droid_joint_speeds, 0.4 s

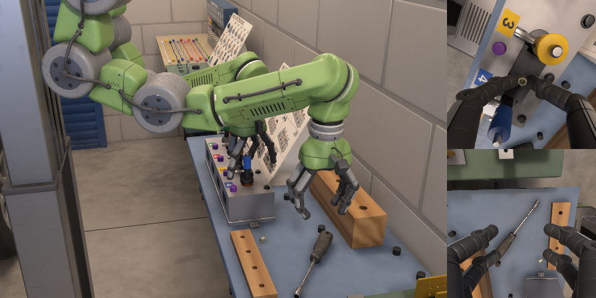R joints 20 -22 78 51 130 135 -71, 456 -333 198, 0 1 -100, -100 0 0, 55, tips 18 -36 146, 18 35 146, -18 36 146, -18 -36 146. L joints -29 -9 28 92 124 143 0, 394 21 128, 0 0 -100, 89 46 0, 7, tips 19 12 147, 18 -11 147, -18 -74 147, -18 74 147. Torso joints 835. Base. Camera 131 -1096 682, 16 90 -41, 98 -18 -2

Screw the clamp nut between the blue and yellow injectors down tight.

[0.00, 0.01, -0.01, -0.01, 0.00, 0.00, 0.00, 0.56, 0.000, 0.000, 0.000, 0.000, 0.000, 0.000, 0.000, 0.000, 0.000, 0.000, 0.000, 0.000, -0.03, -0.24, 0.31, -0.11, 0.08, -0.09, -1.81, 1.00, -0.002, -0.016, -0.001, 0.000, 0.013, 0.000, 0.000, 0.000, 0.000, 0.000, 0.000, 0.000, 0.000, 0.000, 0.000, 0.000]
